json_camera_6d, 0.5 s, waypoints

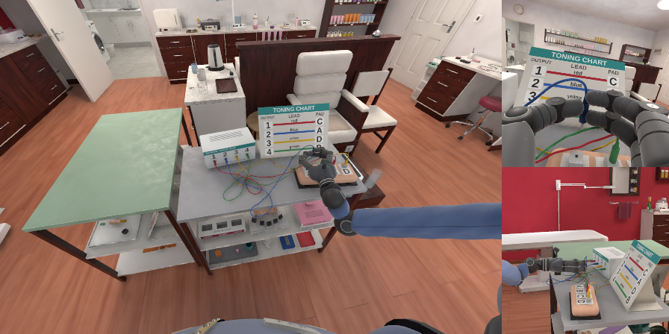R 286 -72 872, -6 -72 70, 99 -11 -3, 2, tips 0 -14 159, 15 10 160, -15 11 160. Base. Camera 745, 0 -70 -71
{"arm": {"position": [0.286, -0.072, 0.872], "rotation": [-0.105, -0.688, -0.718, 0.993, -0.115, -0.035], "gripper": 0.002, "thumb": [0.000, -0.014, 0.159], "index": [0.015, 0.010, 0.160], "middle": [-0.015, 0.011, 0.160]}, "base": [0.000, 0.000, 0.000]}

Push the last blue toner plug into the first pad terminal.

{"arm": {"position": [0.287, -0.051, 0.893], "rotation": [-0.113, -0.688, -0.717, 0.992, -0.121, -0.040], "gripper": 0.000, "thumb": [0.000, -0.004, 0.153], "index": [0.015, 0.002, 0.155], "middle": [-0.015, 0.003, 0.156]}, "base": [0.000, 0.000, -0.001]}
